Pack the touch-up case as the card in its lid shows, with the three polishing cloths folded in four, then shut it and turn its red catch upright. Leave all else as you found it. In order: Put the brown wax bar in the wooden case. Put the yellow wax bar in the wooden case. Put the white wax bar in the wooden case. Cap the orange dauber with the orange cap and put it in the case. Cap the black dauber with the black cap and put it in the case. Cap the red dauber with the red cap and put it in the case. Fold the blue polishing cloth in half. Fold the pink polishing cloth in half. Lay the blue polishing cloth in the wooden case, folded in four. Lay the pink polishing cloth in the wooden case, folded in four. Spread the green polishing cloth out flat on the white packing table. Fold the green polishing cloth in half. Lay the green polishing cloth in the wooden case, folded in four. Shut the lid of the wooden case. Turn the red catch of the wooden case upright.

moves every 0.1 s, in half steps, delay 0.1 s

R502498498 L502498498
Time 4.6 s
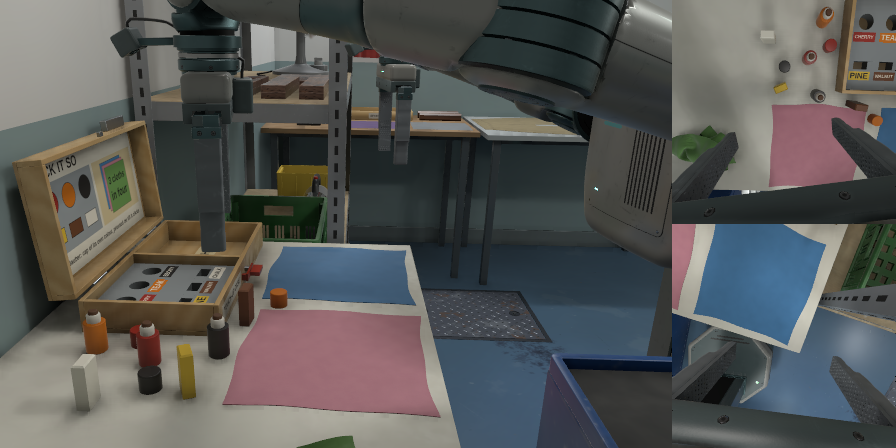C518 R529555527500600500486500599128e557502606 L468553405500600500486500599128e539497360

B502500495
B508500483
B515500467
B522499453
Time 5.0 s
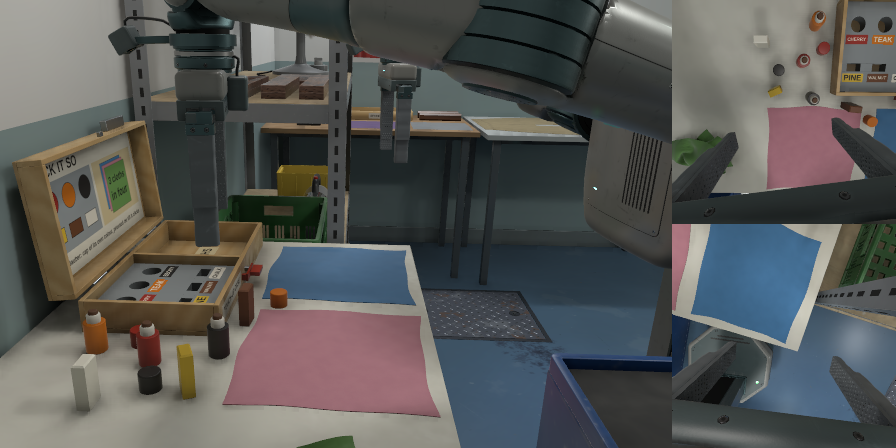C518 R530554530500600500490500599128e559502607 L465552410500600500489500599128e536497362

B528498441
B532498433
B533498429
B532498430
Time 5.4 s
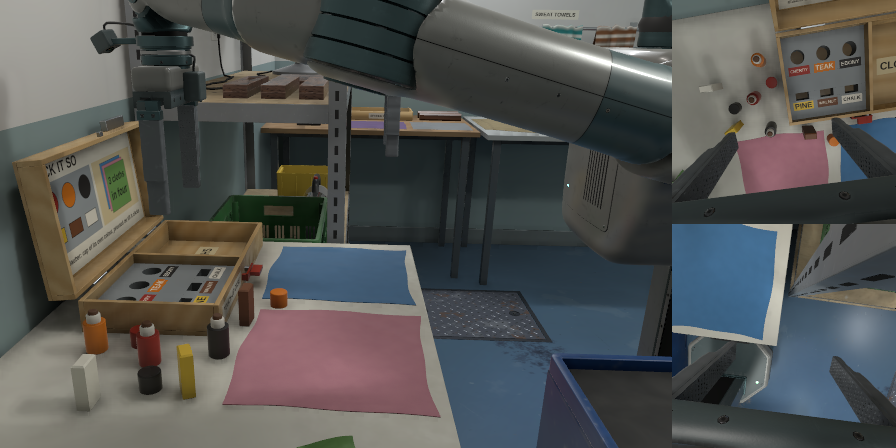C518 R531555549500600500507500600128e572502619 L445553443500600500507500600128e510497381

B529498435
B525499445
B519499458
B512499474
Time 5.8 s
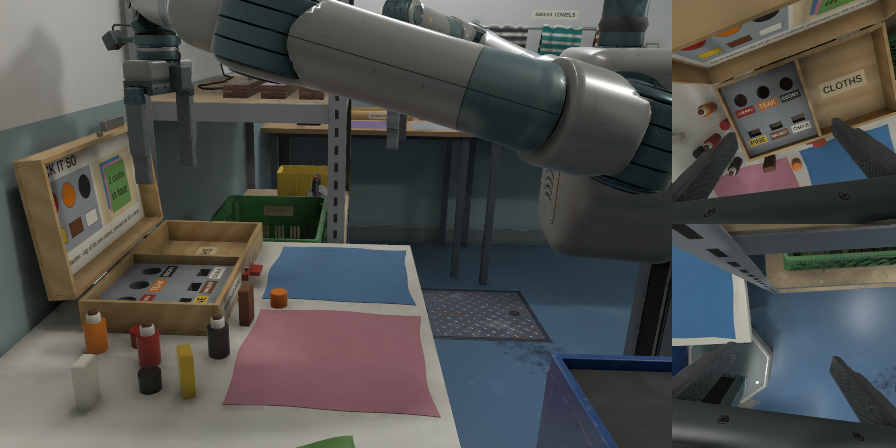C518 R536555567500600500525500597128e590502629 L433553478500600499525501597128e484497407

hold
hold
hold
hold
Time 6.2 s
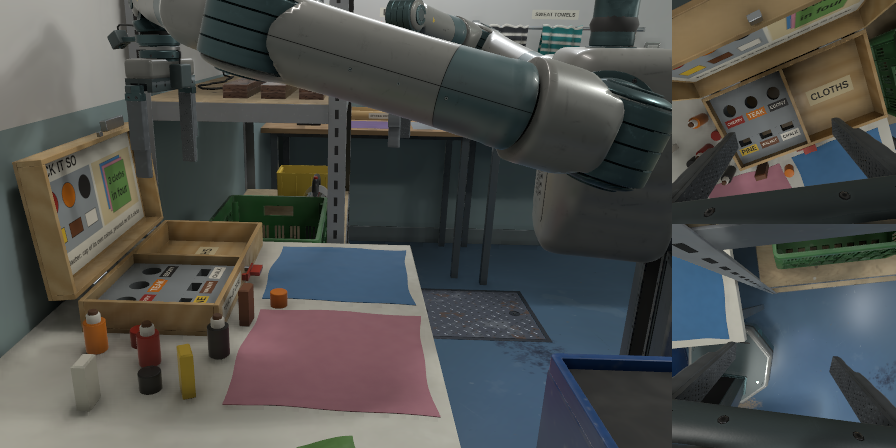C518 R538554570500600500528500596128e595502631 L432552484500600500528500596128e479497413

hold
hold
hold
hold
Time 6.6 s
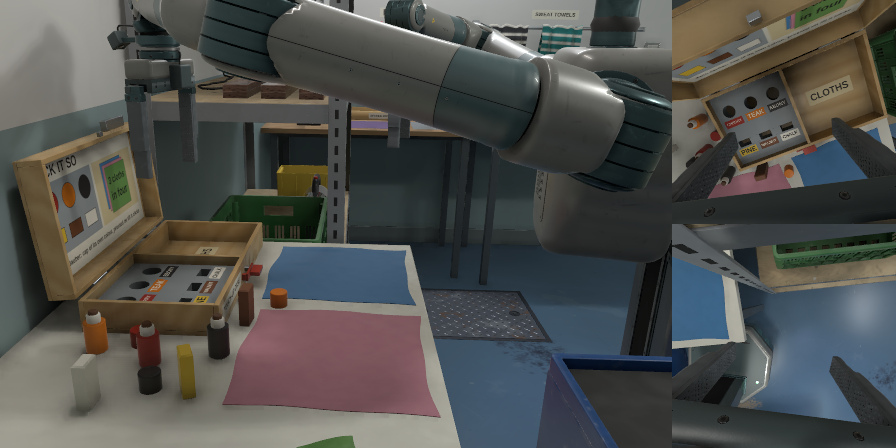C518 R537555570500600500528500596128e595502631 L432553484500600500528500596128e479497414

L514506486500498500494
L527518474500496500481
L544532457500494500500
L559542441500494500488
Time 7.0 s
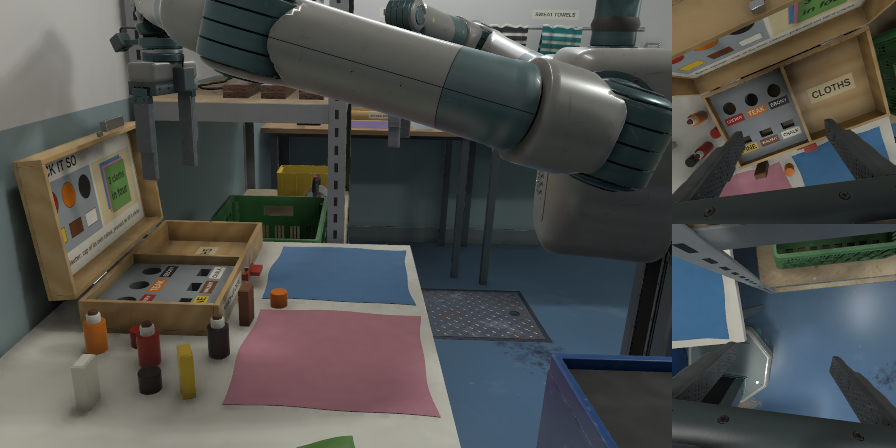C518 R537555570500600500528500596128e595502631 L435555481500600499526501597109e479498409

L570550431500492500500
L577554426502490498487e507524398
L580558424502490498500
L582558424500490498487
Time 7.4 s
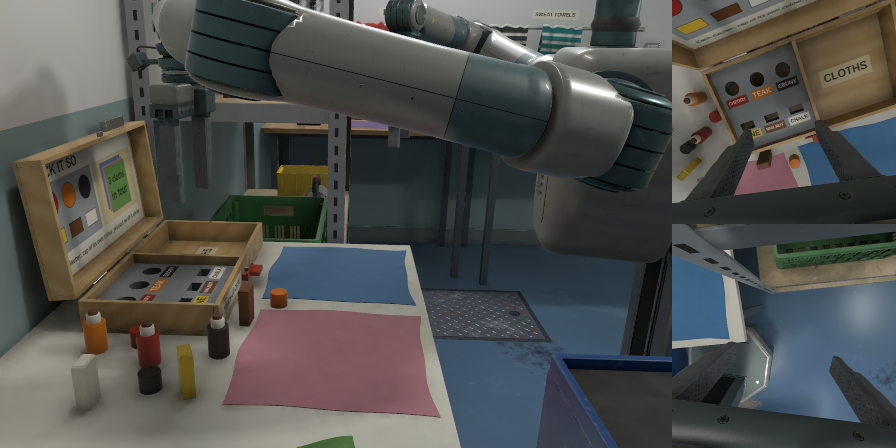C518 R538555570500600500528500596128e595502631 L444562472499600500522500598084e479501397

L582558423500490498500
L580558424500490498488
L580560424500490498500
L577560428500490498494
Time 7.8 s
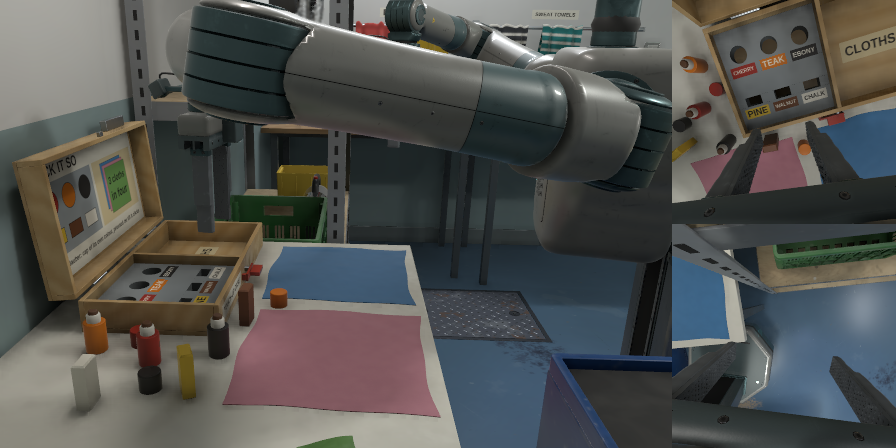C518 R538555570500600500528500596128e595502631 L456571461499600500517500599059e482505381

L565564438500492498500e521528433
L553566450500494498500e517528450
L534566467e510530467
L522566479
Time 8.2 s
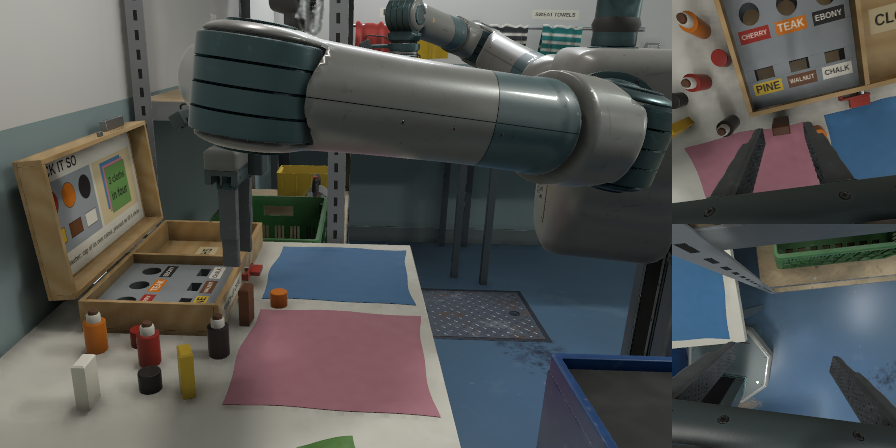C518 R538555570500600500528500596128e595502631 L466582451500600500513500599053e486510368

L512562490
L507558495
L504552499
L502546498
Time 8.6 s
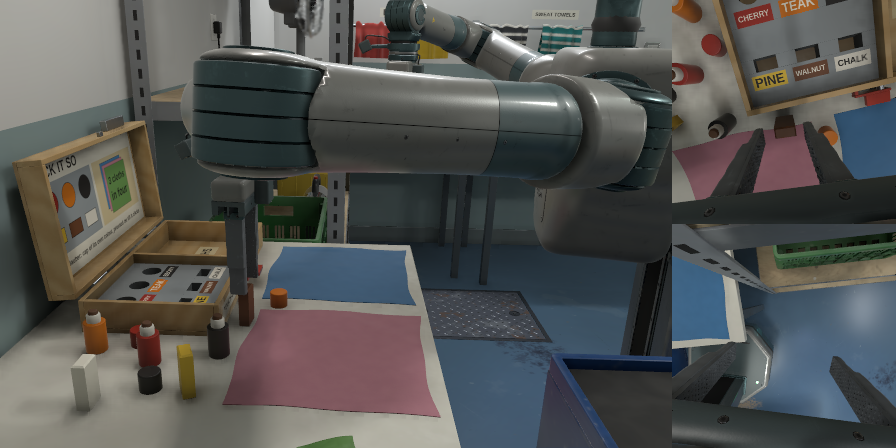C518 R537555570500600500528500596128e595502631 L468591450500600500512500599053e486514367

L502532498
hold
hold
hold
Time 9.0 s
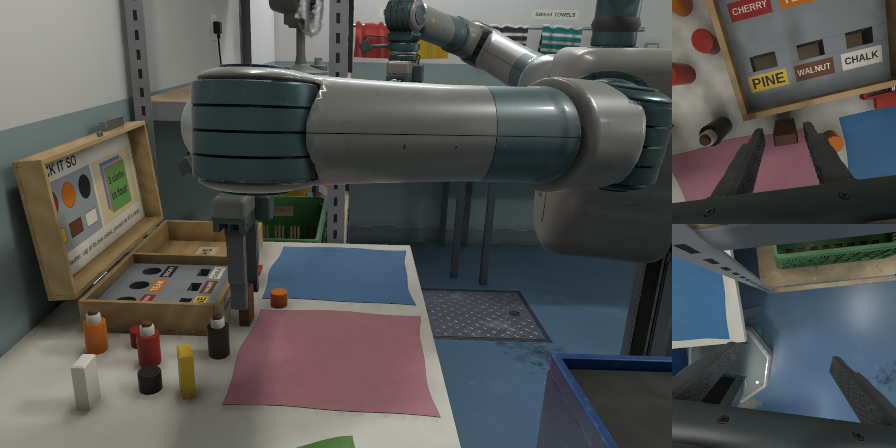C518 R537555570500600500528500596128e595502631 L468596450500600500512500599053e486518367

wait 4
L502496498
hold
hold
L502498502500498500495
hold
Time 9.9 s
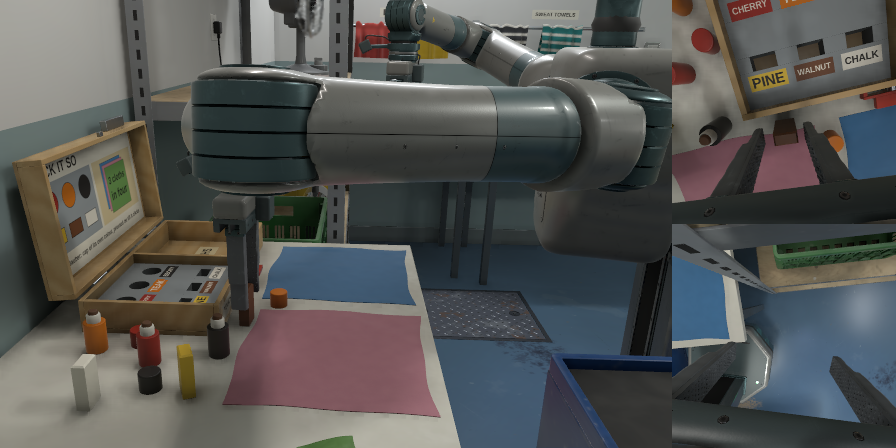C518 R537555570500600500528500596128e595502631 L468596450500600500512500599053e486518367

L502498502498498502495
hold
L502498500500500500495
L500498500500500500500
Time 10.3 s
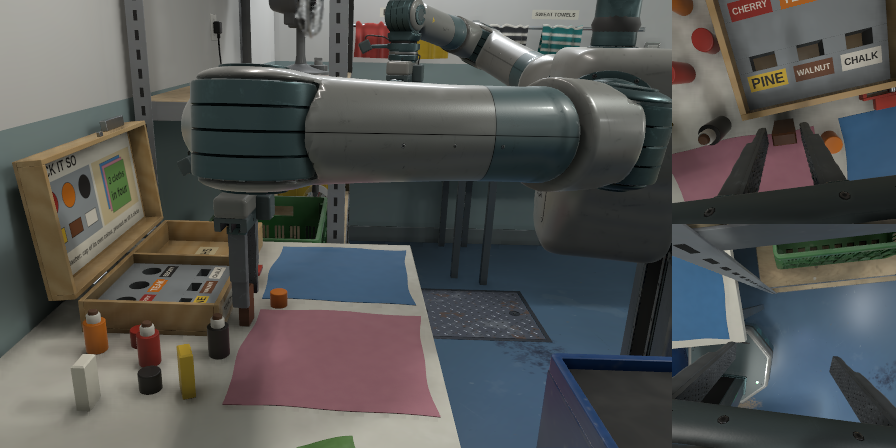C518 R537555570500600500528500596128e595502631 L468596450500600500511500599044e485517368

L500500500500500500495
hold
L502500498500500500495
L502498498
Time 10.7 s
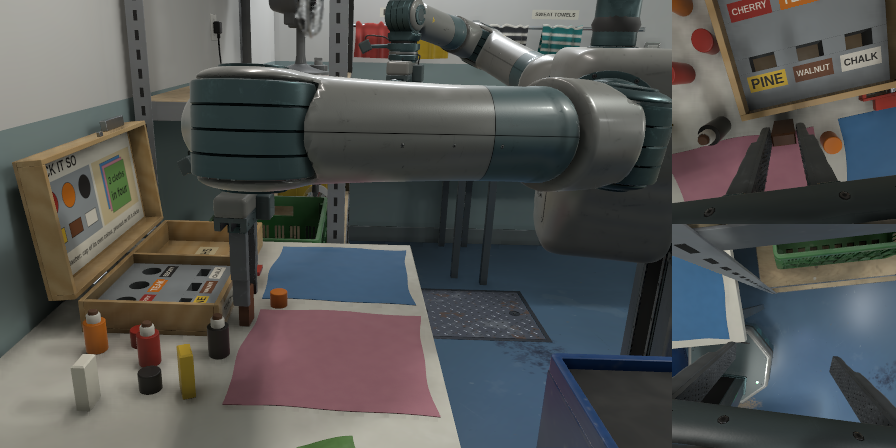C518 R537555570500600500528500596128e595502631 L468596451500600499511501599034e485518368

L502494498500500500495
L502480498
L500460498
L500438498
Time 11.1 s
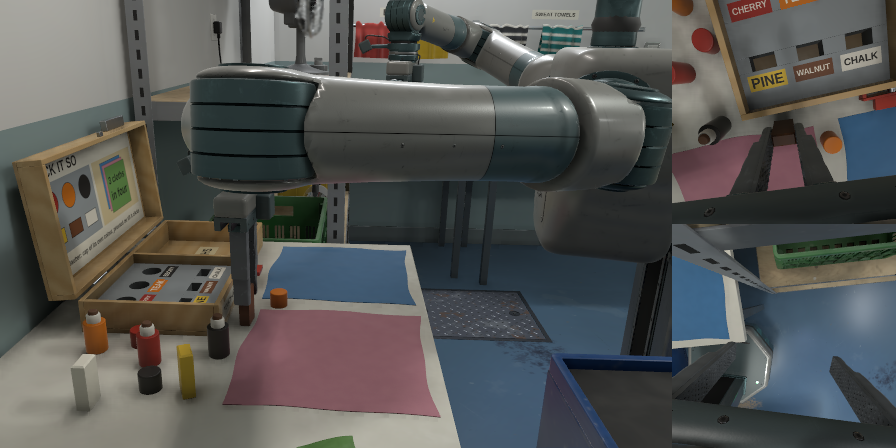C518 R537555570500600500528500596128e595502631 L468596451500600499511501599029e485517368

L500420498
L496410501e503454507
L488410508500498500500e502450511
L463430524500496500500
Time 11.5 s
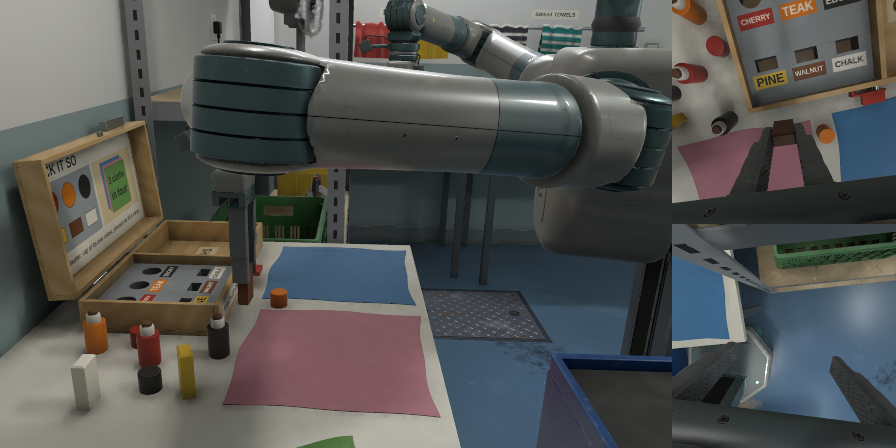C518 R537555570500600500528500596128e595502631 L467585450500600499511501599029e486512368

L436454542500494500500
L412476554500492500500
L402492563502490500500
L407506559502490502500
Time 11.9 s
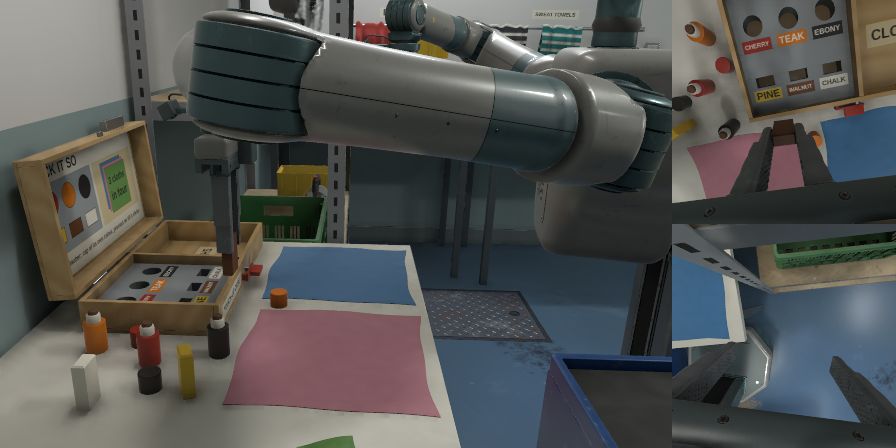C518 R538555570500600500528500596128e595502631 L459576456501600499509500600029e484507375

L418520551502492502500
L443532535e483518552
L466544519e488520533
L485546508
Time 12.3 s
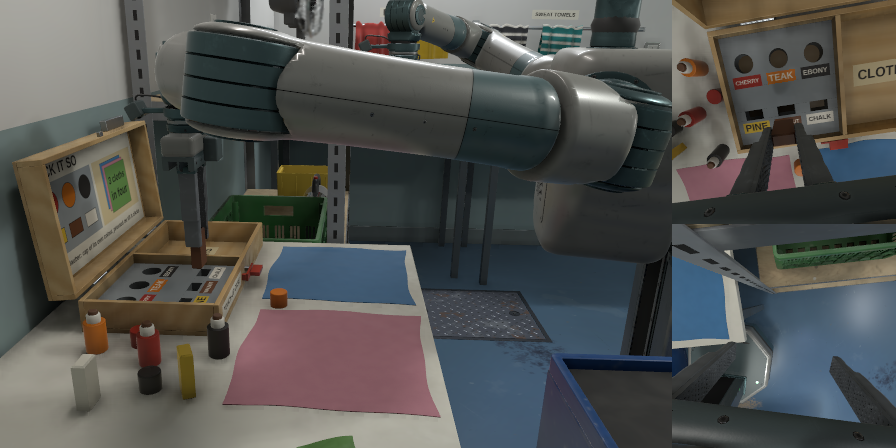C518 R537555570500600500528500596128e595502631 L446578464501600500504500600029e480510386

L496544501
L500530500
L502518498
hold
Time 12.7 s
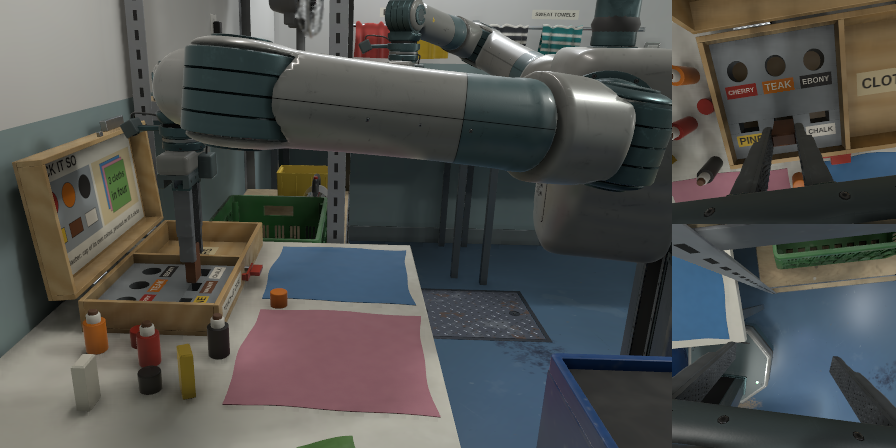C518 R538555570500600500528500596128e595502631 L444585465500600500504500600029e479512388

hold
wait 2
L500500498
L500504498
L500508498
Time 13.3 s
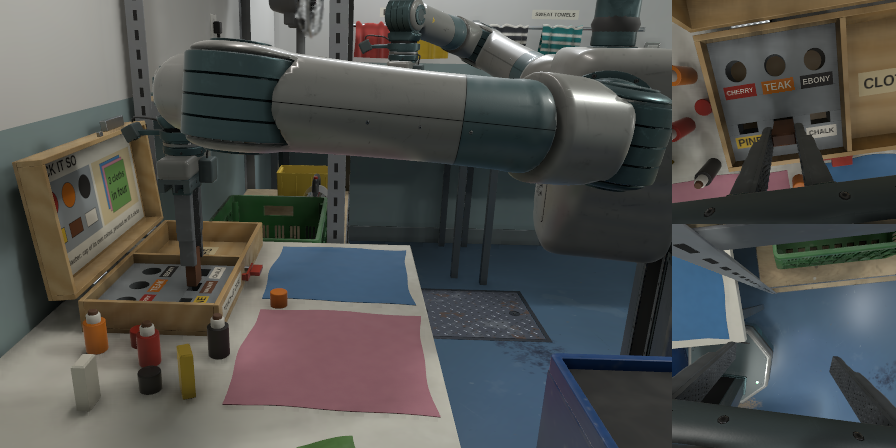C518 R538555570500600500528500596128e595502631 L444586465500600500504500600029e479513387

L502512498
L502512498
L502514498
L502512498
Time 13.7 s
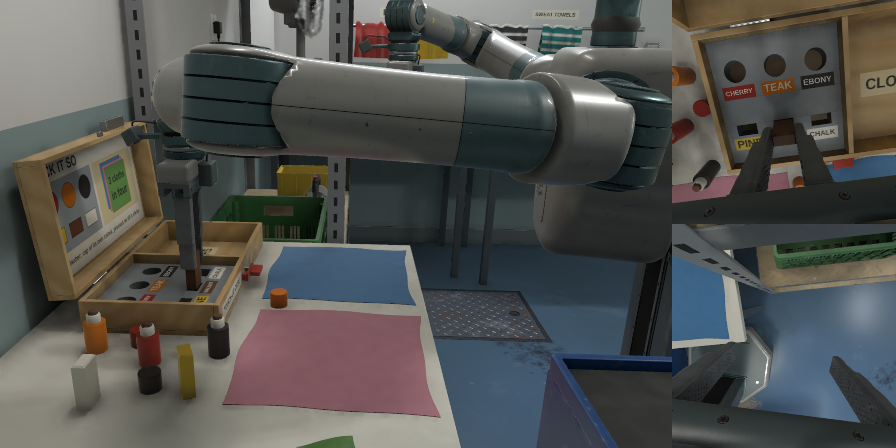C518 R537555570500600500528500596128e595502631 L444588465500600500504500600029e479514387

L502514498
L502512500
L500512500
L500512500
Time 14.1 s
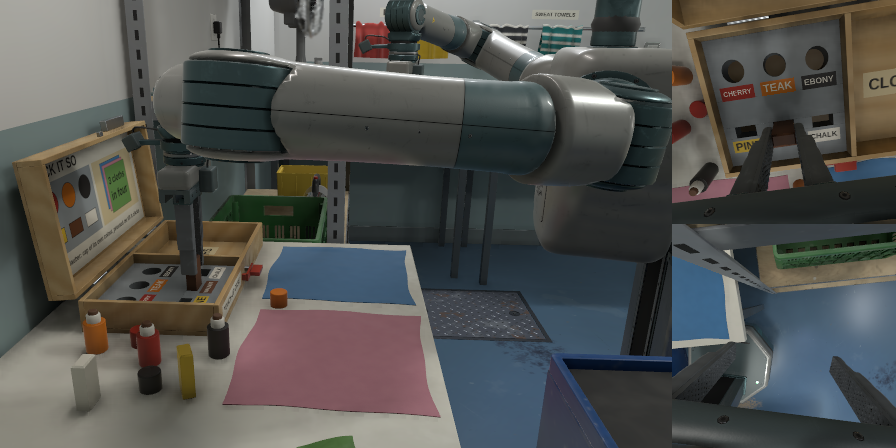C518 R537555570500600500528500596128e595502631 L444590465500600500504500600029e479515387

L500512498
L502514498
L502514498
L502514498
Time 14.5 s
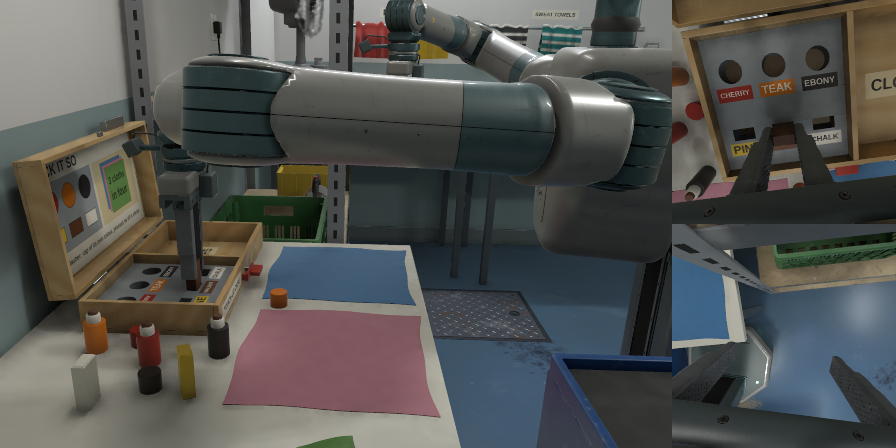C518 R537555570500600500528500596128e595502631 L444593465500600500504500600029e479517388

L502512498
L502510498
L502498498
hold
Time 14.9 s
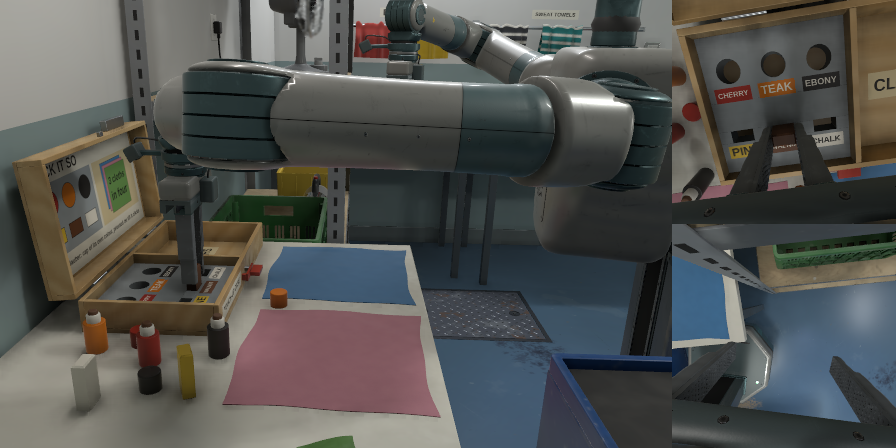C518 R538555570500600500528500596128e595502631 L444594465500600500504500600029e478517388

hold
hold
hold
hold
L502498498500500500511
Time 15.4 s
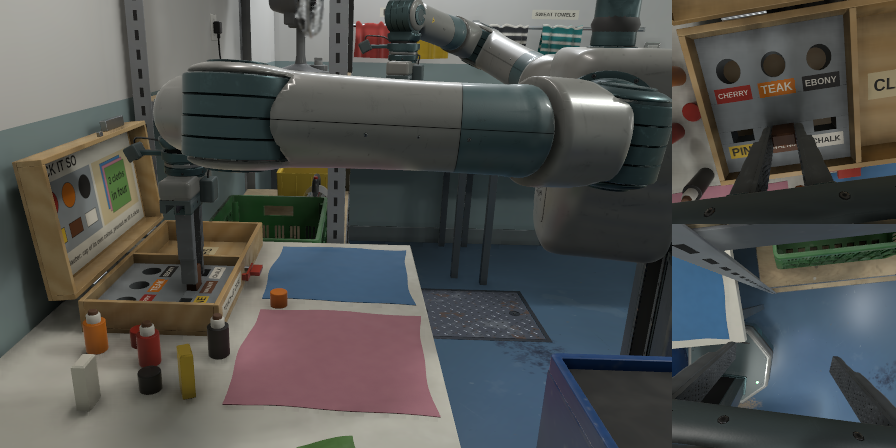C518 R537555570500600500528500596128e595502631 L444594465500600500504500600029e479517388

hold
hold
L500498498
hold
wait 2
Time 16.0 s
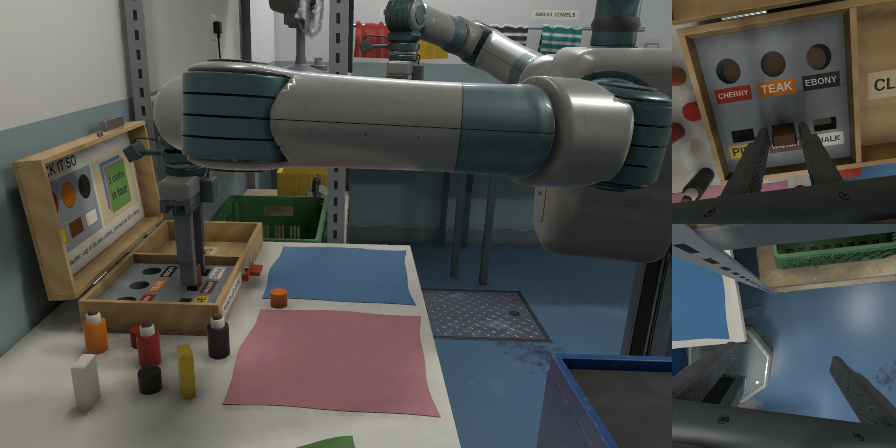C518 R538555570500600500528500596128e595502631 L444594465500600500504500600040e479517388

L502480498
L502458498
L503434496
L504420488500498500500
L508424465500492500500
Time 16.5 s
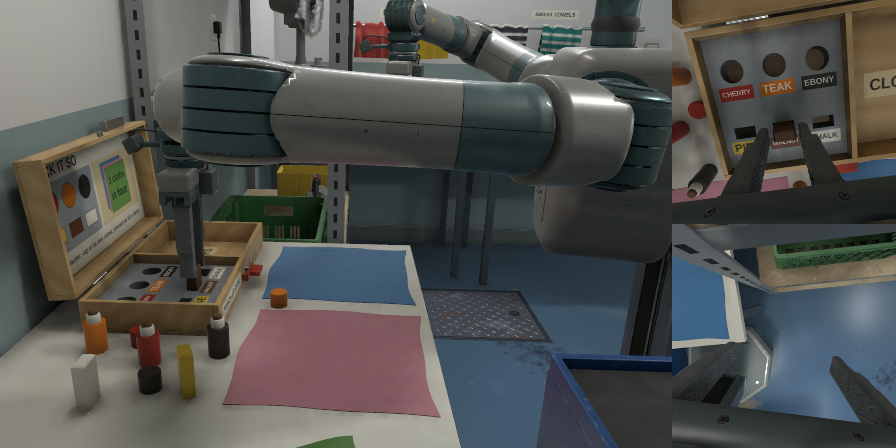C518 R537555570500600500528500596128e595502631 L444588465500600500504500600040e479514387

L513438435500486500503
L518462406500482500500e528480418
L521478386500478500500e537486399
L525490376500476500500
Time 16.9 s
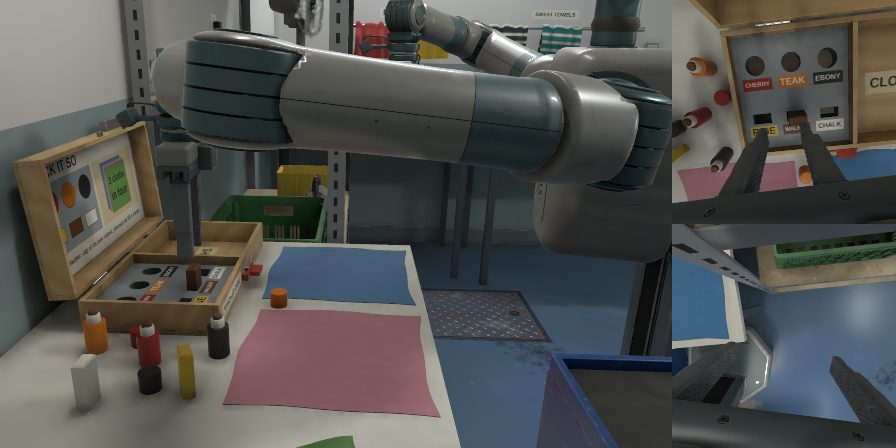C518 R538555570500600500528500596128e595502631 L445580458500600500498500600043e481511380

L525496372500476500503
L527498373500476500500
L525498372500476500500
L525498372500476500500
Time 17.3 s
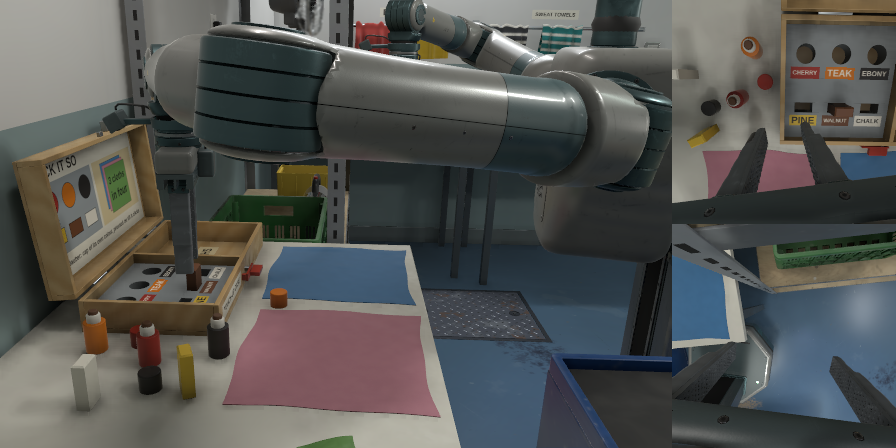C518 R538555570500600500528500596128e595502631 L449579439499600500486499599046e489510363

L525498372498476498503
L525500374498474498500e566512408
L525504378498476498500e567512414
L522518394500478500500e558514431
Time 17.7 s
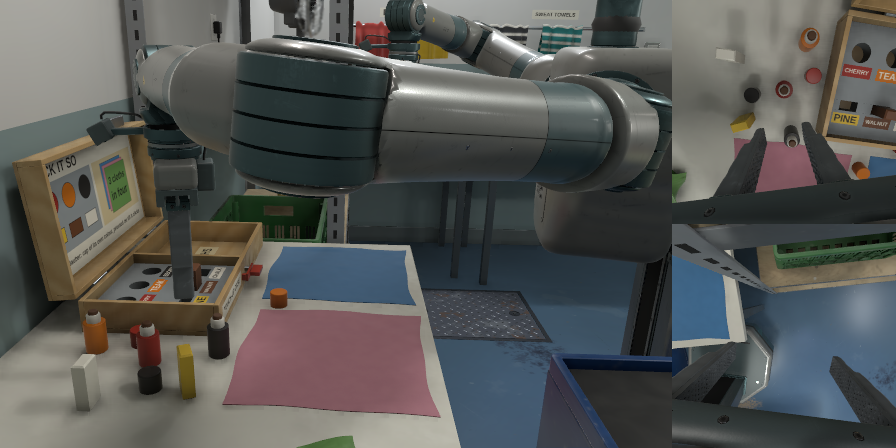C518 R538555570500600500528500596128e595502631 L453579419499600500473499596049e499513347

L518536416500484500500
L513550445
L509556469498494500500
L504556487
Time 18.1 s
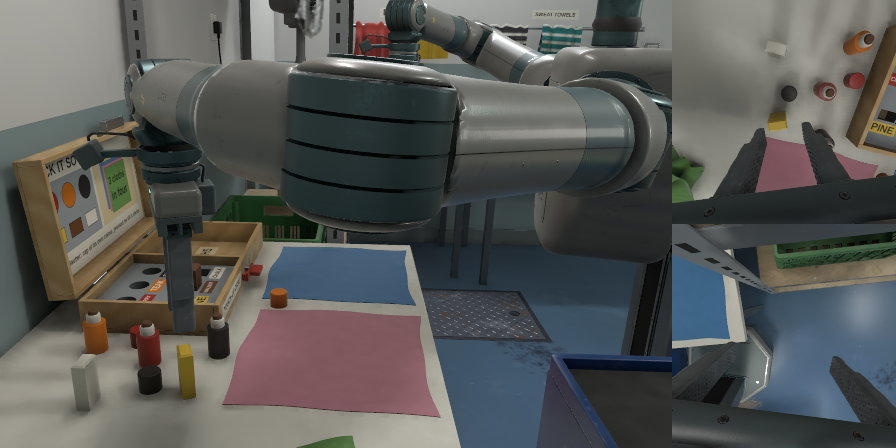C518 R538554570500600500528500596128e595502631 L455583405499600501463499593049e507515337

L503556494
L502554498
L502548498
L502534500
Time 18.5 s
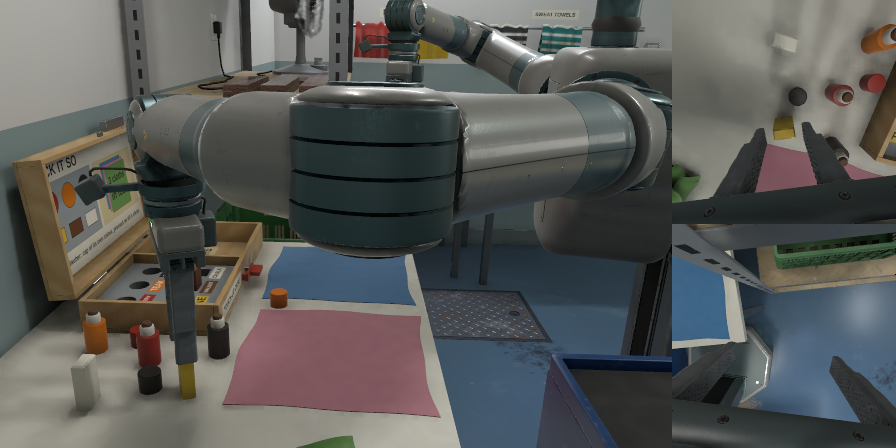C518 R537555570500600500528500596128e595502631 L456592403500600500462500593049e508519336

hold
hold
hold
hold
